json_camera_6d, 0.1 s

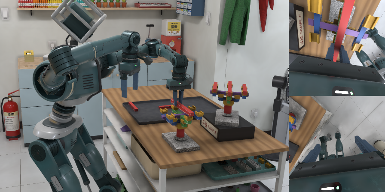R -58 -22 1468, -2 96 29, -33 27 -91, 110. L 165 34 1793, -1 96 29, -95 8 -31, 17. Base. Camera 1551, 2 -96 -29
{"right": {"position": [-0.058, -0.022, 1.468], "rotation": [0.945, 0.112, -0.306, -0.326, 0.270, -0.906], "gripper": 0.110}, "left": {"position": [0.165, 0.034, 1.793], "rotation": [0.324, 0.277, -0.905, -0.946, 0.080, -0.314], "gripper": 0.017}, "base": [0.000, 0.000, 0.000]}

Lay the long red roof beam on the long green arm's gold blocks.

{"right": {"position": [-0.058, -0.022, 1.468], "rotation": [0.945, 0.112, -0.306, -0.326, 0.270, -0.906], "gripper": 0.110}, "left": {"position": [0.165, 0.036, 1.793], "rotation": [0.315, 0.285, -0.905, -0.949, 0.080, -0.305], "gripper": 0.014}, "base": [0.000, 0.000, 0.000]}
